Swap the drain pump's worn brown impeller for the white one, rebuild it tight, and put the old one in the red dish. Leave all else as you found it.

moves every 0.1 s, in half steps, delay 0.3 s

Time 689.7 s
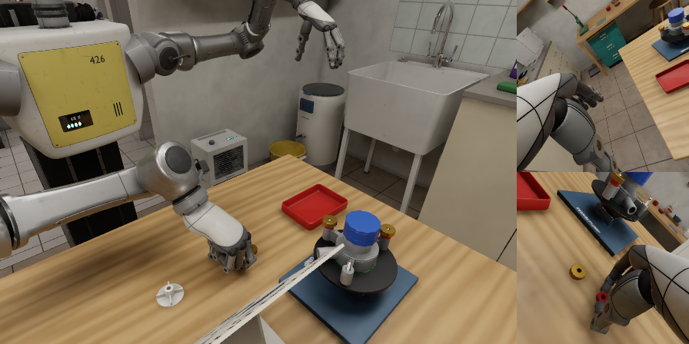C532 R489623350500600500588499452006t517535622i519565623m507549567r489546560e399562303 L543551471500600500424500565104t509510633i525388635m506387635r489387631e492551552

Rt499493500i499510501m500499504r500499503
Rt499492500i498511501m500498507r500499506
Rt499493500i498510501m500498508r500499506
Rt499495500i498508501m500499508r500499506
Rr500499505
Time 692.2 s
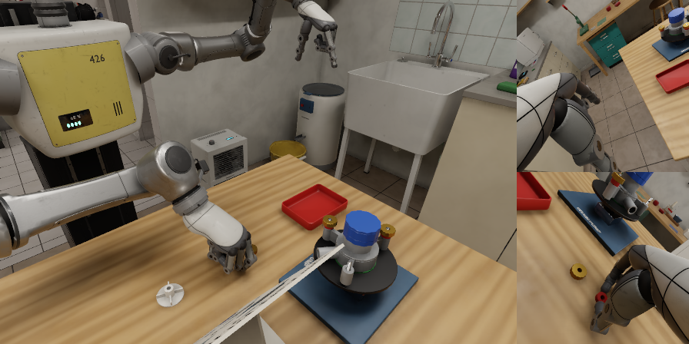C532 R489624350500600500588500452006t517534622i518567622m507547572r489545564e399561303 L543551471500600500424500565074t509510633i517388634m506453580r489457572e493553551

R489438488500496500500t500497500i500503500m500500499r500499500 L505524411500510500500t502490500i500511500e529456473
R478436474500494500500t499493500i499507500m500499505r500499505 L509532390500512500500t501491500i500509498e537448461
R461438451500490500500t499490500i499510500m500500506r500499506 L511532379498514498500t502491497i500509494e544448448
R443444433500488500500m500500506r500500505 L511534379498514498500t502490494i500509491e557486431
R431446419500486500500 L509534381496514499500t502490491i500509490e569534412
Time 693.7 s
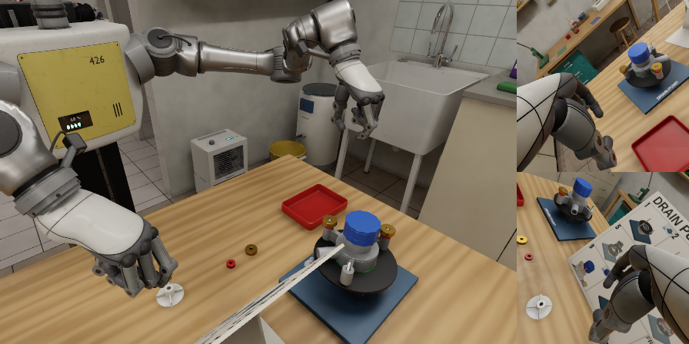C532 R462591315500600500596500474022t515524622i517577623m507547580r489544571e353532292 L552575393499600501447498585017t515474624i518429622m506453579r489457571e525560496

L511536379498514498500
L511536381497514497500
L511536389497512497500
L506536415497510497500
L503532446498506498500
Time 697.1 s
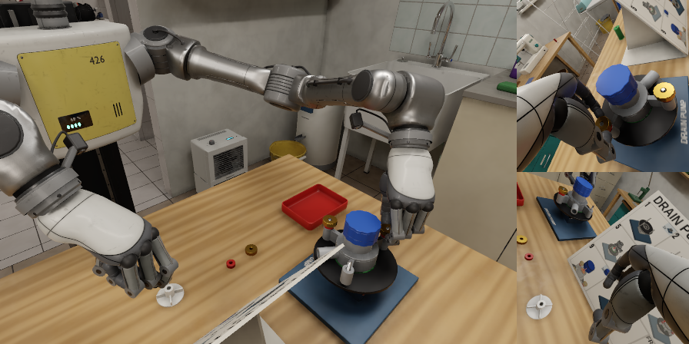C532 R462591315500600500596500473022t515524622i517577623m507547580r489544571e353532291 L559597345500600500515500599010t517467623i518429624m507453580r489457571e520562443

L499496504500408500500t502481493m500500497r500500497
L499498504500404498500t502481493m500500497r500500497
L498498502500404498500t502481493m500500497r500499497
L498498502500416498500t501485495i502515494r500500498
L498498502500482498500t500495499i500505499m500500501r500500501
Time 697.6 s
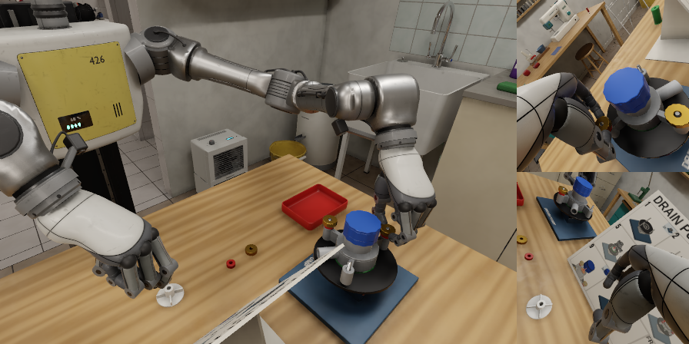C532 R462591315500600500596500473022t515524622i517577623m507547580r489544571e352532291 L559597345499600501472499596008t517466622i518431623m507453574r489457566e521567449

L498498502500552500500t500500499i500499500
L501498504500588500500t500501500
L501498504500596500500i500500499
L498498500500598500500t500501500i500500499
L498496500498590502500t500499500i500501500m500500507r500500506
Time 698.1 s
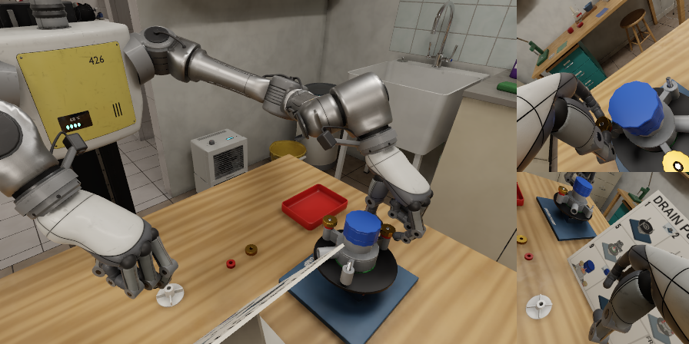C532 R462591315500600500596500473022t515524622i517577623m507547580r489544571e353532291 L559597345500600500442500581010t517467622i518430624m507453573r489456565e520570449

L498494500498558502500t500496499i500504499m500500506
Lt501489497i502512496m500500502r500500502
L497496503500500500500t501482494i503518492m500500497r500500497
L497496505500490500500t502481493i504519491
L497496505500462500500t502481493m500500497r500500497
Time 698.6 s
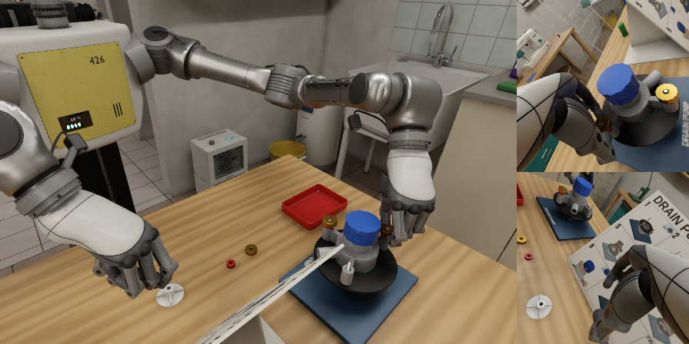C532 R462591315500600500596500473022t515524622i517577623m507547580r489544571e353532291 L559597345500600500513500599011t517468622i518429624m507453579r489457570e521562443

L497496505500430500500t502481493m500500497r500500497
L497496505500412498500t502481493i502519491m500500497
L497496503498406498500t502482493m500500497r500499497
L496498501498402498500t502482493m500500497r500499497
L496496501500408498500t502482493m500500497
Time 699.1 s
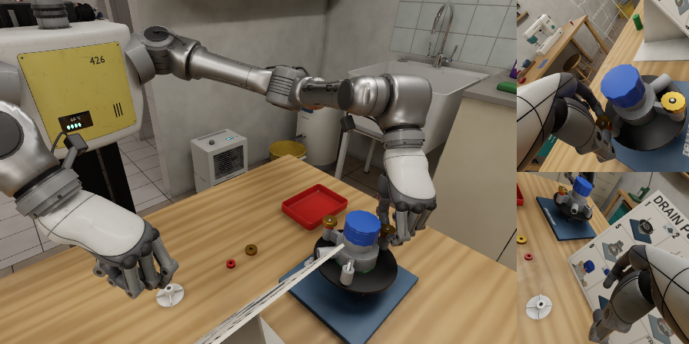C532 R462591315500600500596500473022t515524622i517577623m507547580r489544571e353532291 L560597345500600501488499599008t517465622i520430623m507453574r489457566e522565448

L498496500500442498500t502481493m500499497r500499498
L498496500500476498500t502481493
Lt502481493r500499499
L500496502t502481493m500499499r500498499
L500496502500504500500t501486495i502514494r500499499
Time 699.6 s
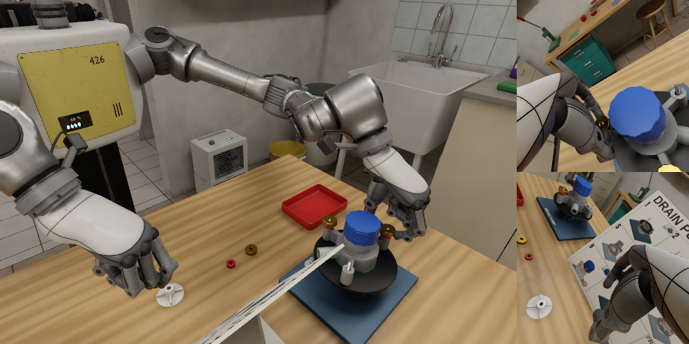C532 R462591315500600500596500473022t515524622i517577623m507547580r489544571e353532291 L559597346500600500424500564008t517466622i518431623m507453569r489455562e520570446

L498496500500524500500t501495499i501505499r500501500
L498496500500546500500t500501500i500499500m500501501
L498498500500566500500r500501501
L503498503500574500500i500499499
L514498509498550500500t500500499
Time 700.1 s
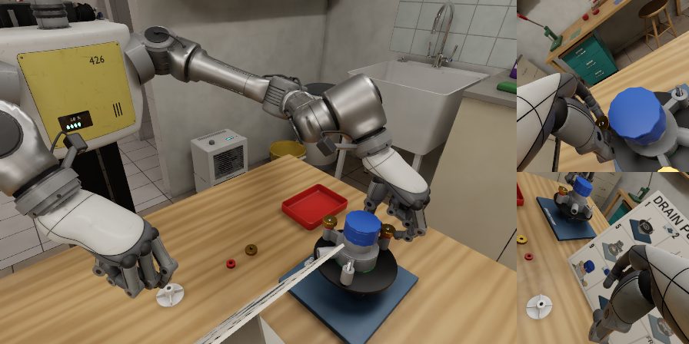C532 R462591315500600500596500473022t515524622i517577623m507547580r489544571e353532291 L559597345500600500427500568009t517466622i518431623m507451568r489454560e520570447

L527496511498520500500t500502500i500498500
L530498496t500503500i500497500
L522496479i500498500m500500503r500501503
L493498479t500502500m500500506r500501506e494490473
L466498485m500501508r500501506
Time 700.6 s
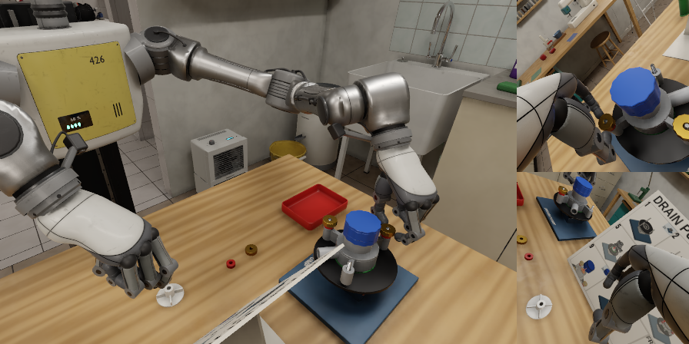C532 R462591315500600500596500473022t515524622i517577623m507547580r489544571e353532291 L562597346501600500464500593012t517468622i518428623m507453569r489455561e522567450

L454498487m500500506r500501505
L450498484
R496500499 L453496512t501493499
R498502498500498500500 L467498546t502491499r500500501
L498500549t501497500m500500501
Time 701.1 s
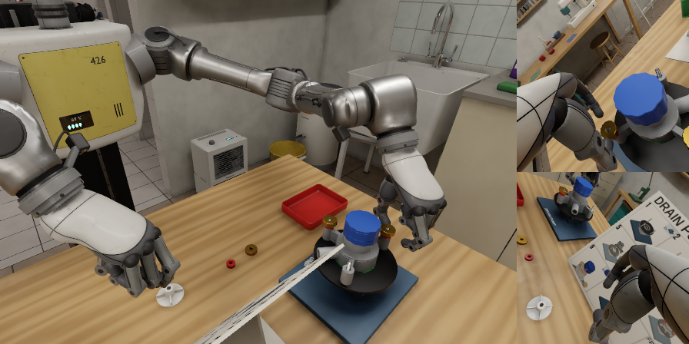C532 R462591315500600500596500474022t515524622i517577623m507547580r489544571e353532291 L561597343500600500464500593022t515478623i518426623m507453577r489456568e521565447

L525498531t500501500m500500502r500500502
L542498522
L550500522
L546502494i499508499
L530498459i500508499
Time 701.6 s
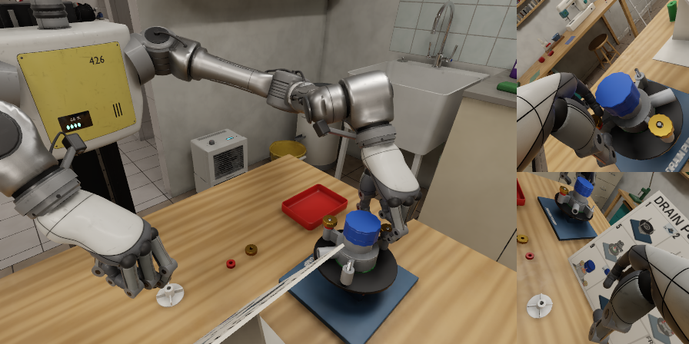C532 R461591315500600500597500474022t515524622i517577623m507547580r489544571e352532291 L555597347501600499465501594017t516471622i519423624m507453579r489457570e523568454

L494496454i500502500
L466498473i500499500
L456498485
R498496502 L454496487t501495500
L458498515t502492499
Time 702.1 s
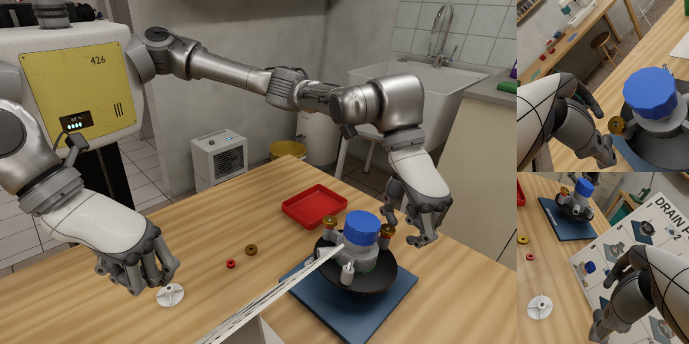C532 R462591315500600500597500474022t515524622i517577623m507547580r489544571e353532291 L564597343500600500464500593016t516473622i518428623m507453580r489457571e521565446

L469498547t502491499e514512554
L498500549t501497499
L525498531500500502500t500501500m500500501
L542498522
L550500522i499504499
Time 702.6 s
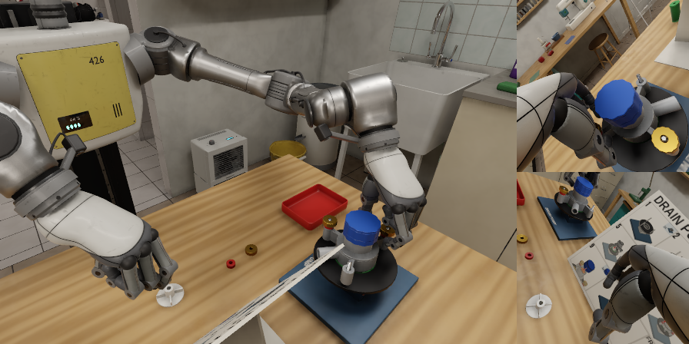C532 R462591314500600500597500474022t515524622i517577623m507547580r489544571e352532291 L554597345501600500464500593016t516471622i518426624m507453580r489457571e522568452

L546500494i499509498
L530498459i500508498
L494496452i500502500
L465498471i500499500
L456498485
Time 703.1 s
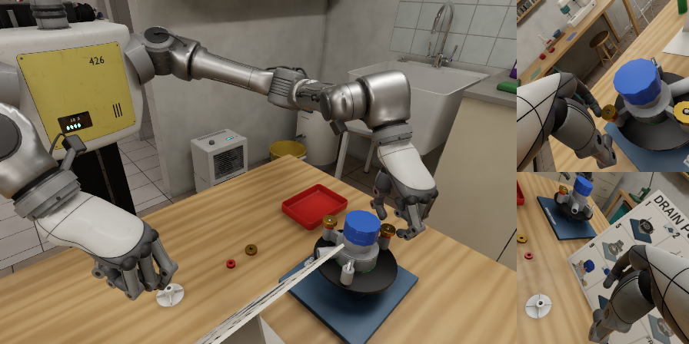C532 R462591315500600500597500474022t515524622i517577623m507547580r489544571e353532291 L563597349500600500464500593017t516472622i517426624m507453580r489457571e523566452

L454498487i500499500
L458498515t502492499
L469498547t502492499
L498498549t501497500
L527498531t500501500
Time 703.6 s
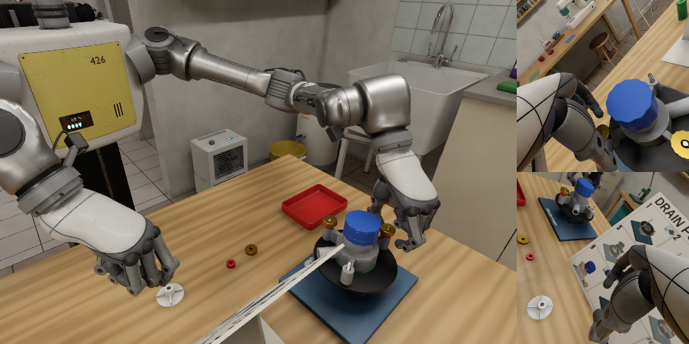C532 R462591315500600500597500474022t515524622i517577623m507547580r489544571e353532292 L558597342500600500464500593022t515478623i518426623m507453580r489457571e521566446

L542498522
L548500524i499505499
L535500509i499509498
L515498484i500509498
L500496480i500502500
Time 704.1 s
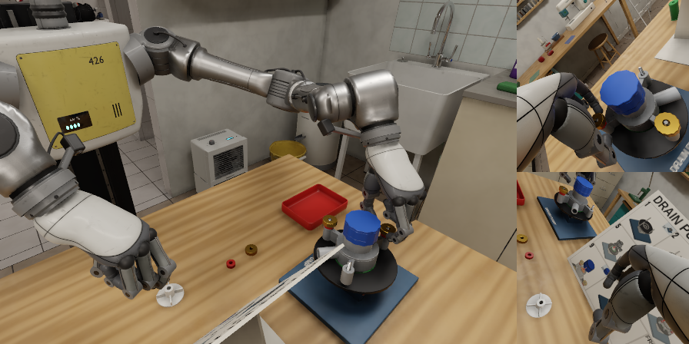C532 R461591314500600500597500474022t515524622i517577623m507547580r489544571e352532291 L558596348500600500465500594020t516472622i518419625m507453580r489457571e523568454

L498498490i500499500
hold
Li500499500
L500498500
L509498486
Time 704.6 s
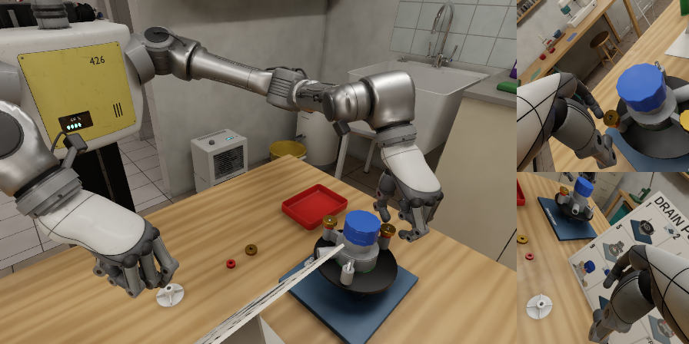C532 R462591315500600500597500474022t515524622i517577623m507547580r489544571e353532292 L563597347500600500464500593016t516472622i518427623m507453580r489457571e522566451

L513496473
L493496475
L466496483
L454498485e497504495
L454498485t501494499
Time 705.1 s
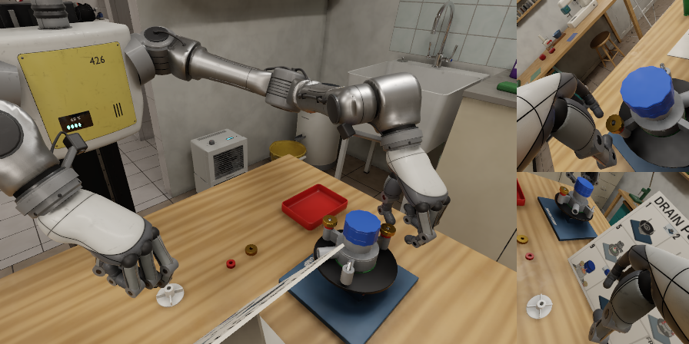C532 R462591315500600500597500474022t515524622i517577623m507547580r489544571e353532291 L565597344500600500464500593017t516473622i518426623m507453580r489457571e521565446

L458496515t502490499
L469500547t502489499
L498498549t501496500
L527498531t500501500
L542498522
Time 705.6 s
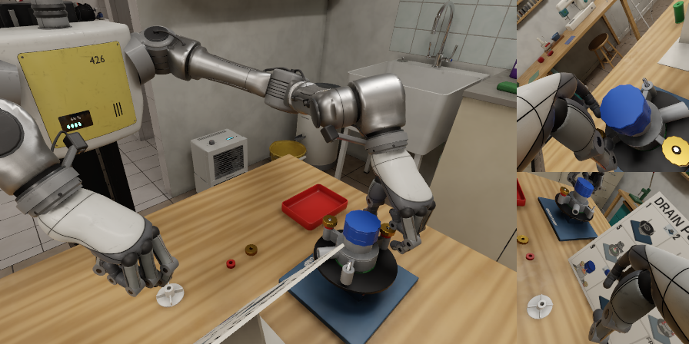C532 R462591315500600500597500474022t515524622i517577623m507547580r489544571e353532292 L555596342500600500464500593018t516474622i518426623m507453580r489457571e521566448

L548498522
L541500493i500507498
L528498457i500507499
L496496454i500501500
L467496472
